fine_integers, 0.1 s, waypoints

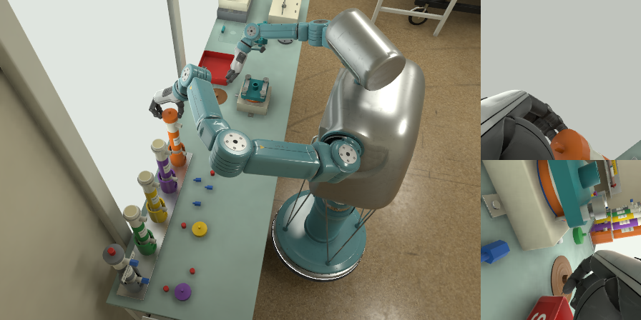R 615 -284 37, 50 9 -86, -18 98 0, 28, tips 18 15 107, 16 74 108, 6 44 74. L 631 184 282, 1 0 -100, -97 -23 -1, 45, tips 16 -16 124, 21 -76 126, 3 -76 126. Base. Camera 136 873 1254, 18 -52 -83, -93 -37 3
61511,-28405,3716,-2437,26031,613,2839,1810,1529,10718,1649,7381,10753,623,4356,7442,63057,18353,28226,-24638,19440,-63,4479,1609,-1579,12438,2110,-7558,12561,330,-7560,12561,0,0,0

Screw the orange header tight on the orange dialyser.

61624,-28578,3025,-2474,26131,716,3202,2023,1027,10670,1652,7390,10750,624,4368,7468,63172,18287,28119,-19118,24918,39,2963,1645,-3924,11957,2044,-5936,12251,386,-6655,12349,-19,49,0
